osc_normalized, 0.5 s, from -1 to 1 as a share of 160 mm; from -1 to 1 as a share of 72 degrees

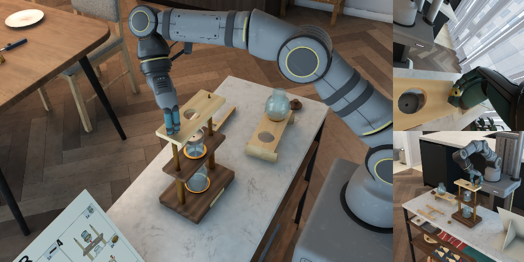R 490 132 310, 0 -1 -100, -68 73 0, 17, tips 13 23 104, 18 52 105, 4 52 105. Base. Camera 117 589 843, 41 -60 -69, -85 -52 -5

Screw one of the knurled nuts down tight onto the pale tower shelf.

[0.000, 0.002, -0.026, 0.000, 0.000, 0.000, 0.95, 0.000, 0.000, 0.000, 0.000, 0.000, 0.000, 0.000, 0.000, 0.000, 0.000, 0.000, 0.000]
